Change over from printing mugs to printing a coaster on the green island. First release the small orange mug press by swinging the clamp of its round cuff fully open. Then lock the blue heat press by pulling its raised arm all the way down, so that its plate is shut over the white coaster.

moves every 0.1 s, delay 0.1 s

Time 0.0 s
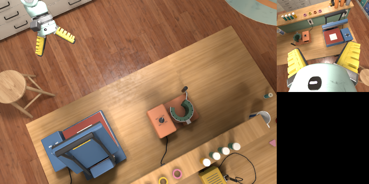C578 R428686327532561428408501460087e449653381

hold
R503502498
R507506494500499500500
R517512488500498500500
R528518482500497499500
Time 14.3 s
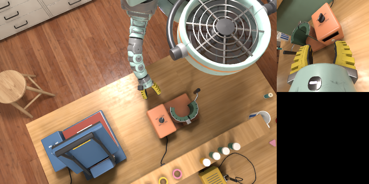C578 R520793305543557430411540477055e502749381

R457479472506511493500
R458475473505512493500
R460472476504513493500
R461468477504513493500e486494479
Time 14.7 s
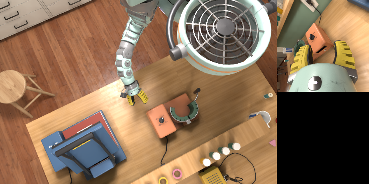C578 R502784293537558428414551496055e493747372

R462466477503513493500e487494478
R463465477503514493500e485492477
R464465479503514493500e484491476
R464463479502514493500
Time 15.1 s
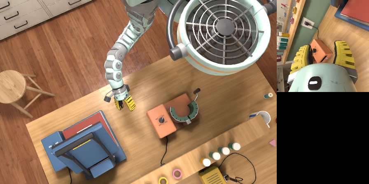C578 R485769283528558424421559516055e487744363

R465463480502514492500
R465461480502513492500
R465460481501513493500
R466460481501514493500
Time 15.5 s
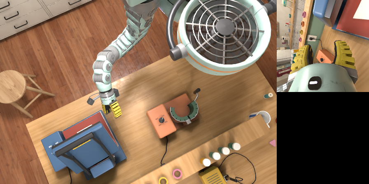C578 R470752275519558421433567532055e478739351

R467460481501514492500e480480470
R466460481501514492500e479477469
R466460481501513492500e474474472
R466461482501513492500e470471477
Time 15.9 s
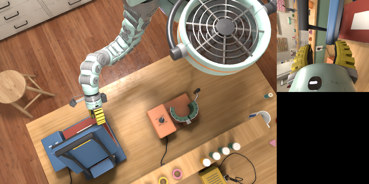C578 R456735266510557418449573545055e469731339

R468464484502512493500e470469482
R473468486501511494500e475471484
R482477490501508495500e485480488
R490487494501505497500
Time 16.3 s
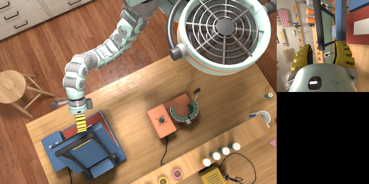C578 R443720259503558419466577554055e457718330

hold
hold
hold
hold
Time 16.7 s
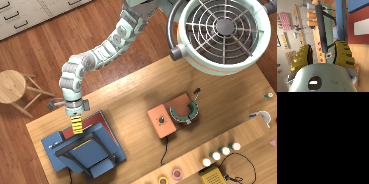C578 R441718258501559419469577555055e455715328

R500504494
R500509488
R500515480500499499500
R499520476
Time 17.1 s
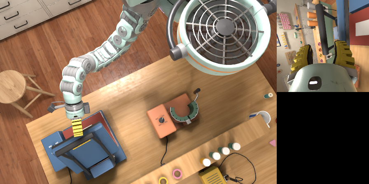C578 R441720255502558419468577555055e455715326

R500519475
R500517478500501500487
R500511484
R500507490
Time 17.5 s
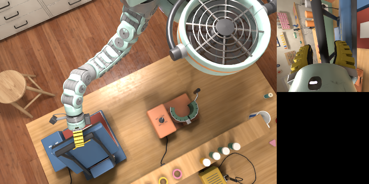C578 R441728244503559419469577555055e457716320

hold
hold
hold
R500501500500500500460
